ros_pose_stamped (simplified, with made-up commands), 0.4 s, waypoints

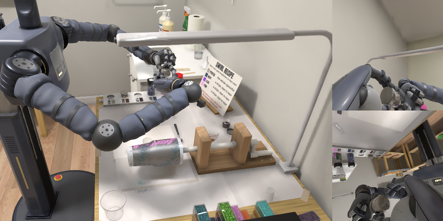R 535 -15 313, -3 97 24, -74 14 -65, 52, tips 15 14 124, 24 81 126, 6 81 125, -10 41 62, -21 39 58. L 534 20 323, 3 -97 -24, -58 18 -80, 29, tips -1 -24 122, 25 -65 125, 8 -71 127, -10 -43 56, -22 -42 51. Base. Camera 458 -1023 811, 7 83 -56, 100 -6 3
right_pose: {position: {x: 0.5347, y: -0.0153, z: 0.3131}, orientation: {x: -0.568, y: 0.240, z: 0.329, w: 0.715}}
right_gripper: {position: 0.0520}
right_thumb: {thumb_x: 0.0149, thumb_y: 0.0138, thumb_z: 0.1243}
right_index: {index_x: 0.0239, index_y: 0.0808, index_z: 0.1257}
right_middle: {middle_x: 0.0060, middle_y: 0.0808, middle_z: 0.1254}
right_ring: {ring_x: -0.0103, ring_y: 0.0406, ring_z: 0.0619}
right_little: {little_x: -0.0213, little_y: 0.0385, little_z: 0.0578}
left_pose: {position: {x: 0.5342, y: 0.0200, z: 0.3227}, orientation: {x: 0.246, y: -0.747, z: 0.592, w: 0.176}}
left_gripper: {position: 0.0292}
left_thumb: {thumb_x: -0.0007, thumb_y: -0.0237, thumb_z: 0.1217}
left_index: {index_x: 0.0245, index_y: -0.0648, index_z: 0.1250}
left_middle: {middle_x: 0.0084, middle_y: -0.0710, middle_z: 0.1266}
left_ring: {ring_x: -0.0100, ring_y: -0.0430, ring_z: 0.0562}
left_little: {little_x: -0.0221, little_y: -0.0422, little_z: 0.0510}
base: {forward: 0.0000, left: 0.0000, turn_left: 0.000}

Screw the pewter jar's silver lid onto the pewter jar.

right_pose: {position: {x: 0.5347, y: -0.0181, z: 0.3123}, orientation: {x: -0.568, y: 0.241, z: 0.330, w: 0.714}}
right_gripper: {position: 0.0559}
right_thumb: {thumb_x: 0.0150, thumb_y: 0.0115, thumb_z: 0.1242}
right_index: {index_x: 0.0240, index_y: 0.0816, index_z: 0.1256}
right_middle: {middle_x: 0.0060, middle_y: 0.0817, middle_z: 0.1254}
right_ring: {ring_x: -0.0103, ring_y: 0.0406, ring_z: 0.0645}
right_little: {little_x: -0.0209, little_y: 0.0387, little_z: 0.0593}
left_pose: {position: {x: 0.5341, y: 0.0196, z: 0.3236}, orientation: {x: 0.245, y: -0.747, z: 0.592, w: 0.176}}
left_gripper: {position: 0.0166}
left_thumb: {thumb_x: 0.0167, thumb_y: -0.0524, thumb_z: 0.1148}
left_index: {index_x: 0.0220, index_y: -0.0518, index_z: 0.1205}
left_middle: {middle_x: 0.0063, middle_y: -0.0525, middle_z: 0.1196}
left_ring: {ring_x: -0.0102, ring_y: -0.0428, ring_z: 0.0560}
left_little: {little_x: -0.0215, little_y: -0.0418, little_z: 0.0510}
base: {forward: 0.0006, left: 0.0000, turn_left: -0.001}
